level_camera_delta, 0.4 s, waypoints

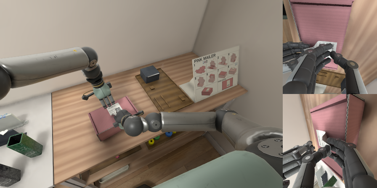R -119 598 375, -39 68 62, 36 73 -58, 0, tips 0 -7 144, 23 2 145, 0 6 147, -23 -1 145. L -184 571 436, 14 99 -3, -52 10 85, 0, tips 0 9 144, 23 -2 146, 0 -6 147, -23 -3 146. Base. Head -20 48. Camera 1572, 0 75 67, 100 0 0

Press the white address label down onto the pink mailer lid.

R502500500500500500500t500503499i500501500m500489495r500500500 L526532512494500508501t500497500i500500500m500503499r500500501 B500500500
